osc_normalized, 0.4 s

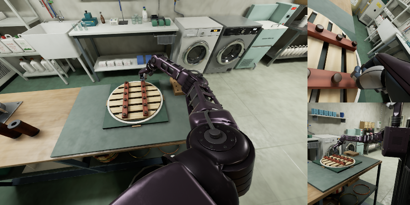R 606 -353 85, 0 0 -100, 90 44 0, 0, tips 29 54 85, 17 35 53, 4 34 54, -8 32 50, -19 32 46. Base. Head -38 52. Camera 110 -50 564, 49 -38 -78, -62 -78 0

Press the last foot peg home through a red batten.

[-0.005, -0.005, -0.112, 0.000, 0.000, 0.000, 1.00, 0.000, 0.000, 0.000, 0.000, 0.000, 0.000, 0.000, 0.000, 0.000, 0.000, 0.000, 0.000, 0.000, 0.000, 0.000, 0.000, 0.000, 0.000, 0.000, 0.000]
